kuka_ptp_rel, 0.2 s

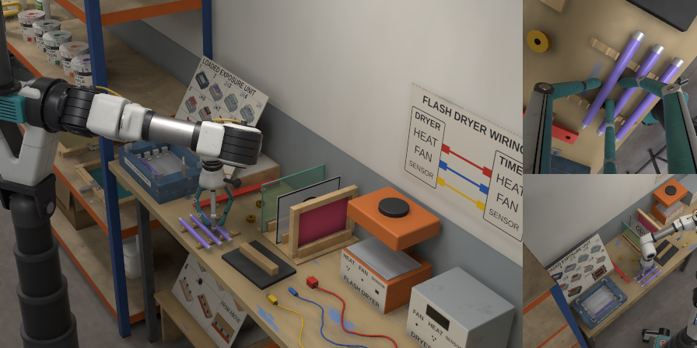R joints 53 83 -81 111 -105 66 66, 347 -394 26, 0 -1 -100, -82 58 0, 34, tips 0 -23 200, 20 12 199, -20 12 199. Torso joints 474. Base. Camera -1400 -1221 1331, 81 31 -50, 37 -93 1

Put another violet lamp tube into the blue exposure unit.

PTP_REL {A1 -0.02, A2 -0.27, A3 0.06, A4 -0.65, A5 0.14, A6 -0.04, A7 -0.42}
GRIP(33.6)
